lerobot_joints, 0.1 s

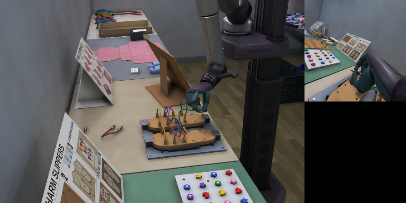R joints -45 66 7 124 3 -80 12, 342 385 136, 24 54 -81, 75 43 51, 1, tips 18 35 106, 19 55 108, 6 45 62, -10 43 55, -22 42 51. Torso joints 826. Base. Camera 629 1441 689, -10 -90 -42, -99 13 -4
{"j1.pos": -45.2, "j2.pos": 65.8, "j3.pos": 7.5, "j4.pos": 123.6, "j5.pos": 3.4, "j6.pos": -79.8, "j7.pos": 11.9, "grip.pos": 1, "thumb_x.pos": 18.1, "thumb_y.pos": 34.7, "thumb_z.pos": 105.8, "index_x.pos": 18.6, "index_y.pos": 55.3, "index_z.pos": 108.2, "middle_x.pos": 6.3, "middle_y.pos": 45.4, "middle_z.pos": 62.3, "ring_x.pos": -10.2, "ring_y.pos": 43.4, "ring_z.pos": 55.4, "little_x.pos": -22.0, "little_y.pos": 42.1, "little_z.pos": 50.7, "t1.pos": 826.0, "forward.pos": 0.0, "left.pos": 0.0, "turn_left.pos": 0.0}

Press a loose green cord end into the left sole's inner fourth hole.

{"j1.pos": -46.6, "j2.pos": 68.7, "j3.pos": -1.2, "j4.pos": 122.0, "j5.pos": -12.5, "j6.pos": -88.3, "j7.pos": 8.2, "grip.pos": 0, "thumb_x.pos": 19.1, "thumb_y.pos": 50.7, "thumb_z.pos": 95.8, "index_x.pos": 21.6, "index_y.pos": 40.3, "index_z.pos": 98.2, "middle_x.pos": 6.3, "middle_y.pos": 45.4, "middle_z.pos": 62.2, "ring_x.pos": -10.3, "ring_y.pos": 43.8, "ring_z.pos": 55.2, "little_x.pos": -21.6, "little_y.pos": 42.1, "little_z.pos": 50.7, "t1.pos": 826.0, "forward.pos": 0.1, "left.pos": 0.0, "turn_left.pos": 0.0}
